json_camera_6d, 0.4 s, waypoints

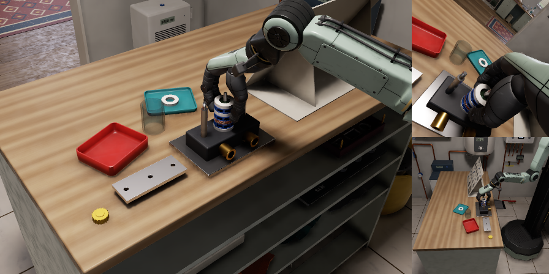R 42 -61 937, -2 78 62, -63 -49 60, 36, tips 19 28 149, 31 84 150, 8 83 149, -13 48 74. Camera 628, 2 -78 -62
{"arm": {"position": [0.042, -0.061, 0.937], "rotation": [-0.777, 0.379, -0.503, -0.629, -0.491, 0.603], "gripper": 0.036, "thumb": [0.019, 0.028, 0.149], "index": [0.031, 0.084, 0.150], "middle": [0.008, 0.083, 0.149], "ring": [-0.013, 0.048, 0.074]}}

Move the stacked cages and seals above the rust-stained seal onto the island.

{"arm": {"position": [0.041, -0.064, 0.933], "rotation": [-0.783, 0.374, -0.497, -0.622, -0.498, 0.604], "gripper": 0.021, "thumb": [0.020, 0.036, 0.147], "index": [0.030, 0.079, 0.149], "middle": [0.008, 0.080, 0.148], "ring": [-0.013, 0.050, 0.068]}}
